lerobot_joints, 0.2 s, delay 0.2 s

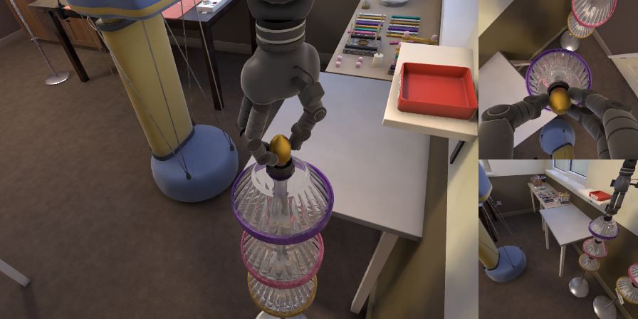R joints 115 41 -137 58 -75 31 -129, 919 -633 1142, 0 0 -100, -61 -79 0, 27, tips 0 -25 176, 15 25 178, -15 24 178. Torso joints 800. Base. Camera 1082 -972 1500, -42 56 -71, 85 51 -10
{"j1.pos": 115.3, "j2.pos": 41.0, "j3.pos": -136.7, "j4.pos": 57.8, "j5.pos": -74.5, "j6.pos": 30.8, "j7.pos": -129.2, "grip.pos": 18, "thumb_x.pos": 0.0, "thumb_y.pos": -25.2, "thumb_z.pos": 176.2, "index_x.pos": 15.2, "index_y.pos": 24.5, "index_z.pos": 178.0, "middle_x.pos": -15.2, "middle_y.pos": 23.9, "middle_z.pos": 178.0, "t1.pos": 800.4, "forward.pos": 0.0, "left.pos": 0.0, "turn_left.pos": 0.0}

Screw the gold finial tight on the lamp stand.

{"j1.pos": 111.7, "j2.pos": 43.3, "j3.pos": -126.7, "j4.pos": 56.0, "j5.pos": -80.1, "j6.pos": 24.4, "j7.pos": -84.5, "grip.pos": 8, "thumb_x.pos": 0.0, "thumb_y.pos": -16.2, "thumb_z.pos": 173.1, "index_x.pos": 15.2, "index_y.pos": 16.5, "index_z.pos": 176.0, "middle_x.pos": -15.2, "middle_y.pos": 15.8, "middle_z.pos": 176.0, "t1.pos": 800.5, "forward.pos": 0.0, "left.pos": 0.0, "turn_left.pos": 0.0}
